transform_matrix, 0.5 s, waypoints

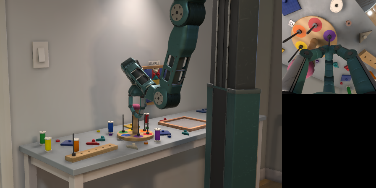R 161 -357 121, 0 0 -100, 80 60 0, 0, tips 0 -7 153, 6 4 153, -6 3 153. Base. Camera 650 1326 481, -28 -95 -15, -96 28 1
matrix: -0.598 0.802 0.004 0.161 0.802 0.598 -0.002 -0.357 -0.004 0.002 -1.000 0.121; gripper: 0.000; thumb: 0.000 -0.007 0.153; index: 0.006 0.004 0.153; middle: -0.006 0.003 0.153
base: 0.000 0.000 0.000

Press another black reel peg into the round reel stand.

matrix: -0.599 0.801 0.003 0.162 0.801 0.599 0.002 -0.356 0.000 0.004 -1.000 0.104; thumb: 0.000 0.002 0.147; index: -0.007 -0.004 0.145; middle: 0.007 -0.005 0.145
